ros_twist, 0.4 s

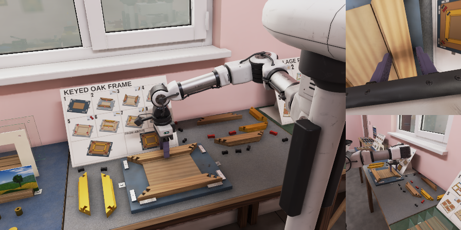R 675 279 42, 0 -1 -100, 100 1 0, 50. Base. Camera -177 466 613, 87 -23 -44, -28 -96 -5

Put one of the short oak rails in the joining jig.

twist: {linear: {x: 0.011, y: -0.164, z: 0.058}, angular: {x: 0.00, y: 0.00, z: -0.02}}
gripper: {position: 0.050}
cmd_vel: {linear: {x: 0.000, y: 0.000}, angular: {z: 0.000}}
